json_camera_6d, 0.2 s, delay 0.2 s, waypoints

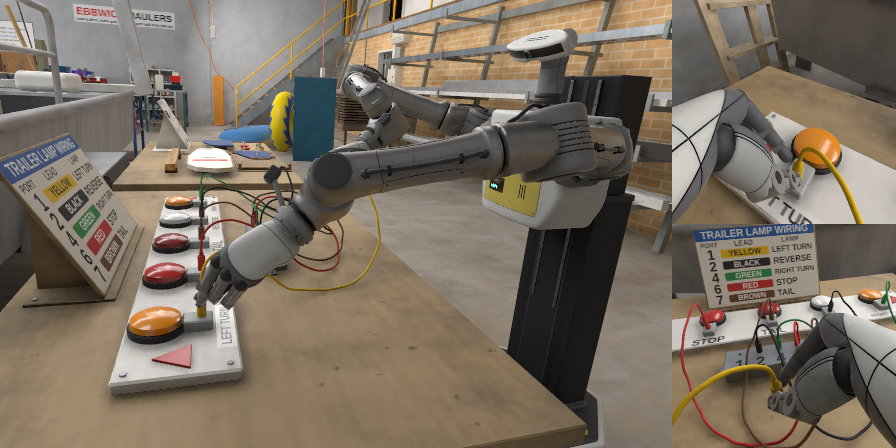R -7 -71 1038, -15 93 -33, -98 -10 18, 2, tips 16 37 135, 17 62 135, 7 48 68, -11 46 60. L -185 106 655, -59 67 45, 40 -24 88, 4, tips 16 -36 135, 17 -64 136, 7 -48 67, -11 -47 60. Base. Camera 370, 5 -96 -29
{"right": {"position": [-0.007, -0.071, 1.038], "rotation": [-0.132, -0.347, -0.928, -0.979, -0.098, 0.176], "gripper": 0.002, "thumb": [0.016, 0.037, 0.135], "index": [0.017, 0.062, 0.135], "middle": [0.007, 0.048, 0.068], "ring": [-0.011, 0.046, 0.060]}, "left": {"position": [-0.185, 0.106, 0.655], "rotation": [-0.701, -0.702, 0.128, 0.403, -0.242, 0.883], "gripper": 0.004, "thumb": [0.016, -0.036, 0.135], "index": [0.017, -0.064, 0.136], "middle": [0.007, -0.048, 0.067], "ring": [-0.011, -0.047, 0.060]}, "base": [0.000, 0.000, 0.000]}

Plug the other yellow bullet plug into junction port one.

{"right": {"position": [-0.020, -0.075, 1.019], "rotation": [-0.255, -0.367, -0.895, -0.933, -0.149, 0.327], "gripper": 0.000, "thumb": [0.016, 0.049, 0.131], "index": [0.019, 0.051, 0.132], "middle": [0.007, 0.047, 0.069], "ring": [-0.011, 0.045, 0.061]}, "left": {"position": [-0.167, 0.072, 0.639], "rotation": [-0.702, -0.699, 0.134, 0.408, -0.241, 0.881], "gripper": 0.013, "thumb": [0.015, -0.030, 0.135], "index": [0.016, -0.071, 0.135], "middle": [0.007, -0.047, 0.072], "ring": [-0.011, -0.046, 0.065]}, "base": [0.000, 0.001, 0.001]}
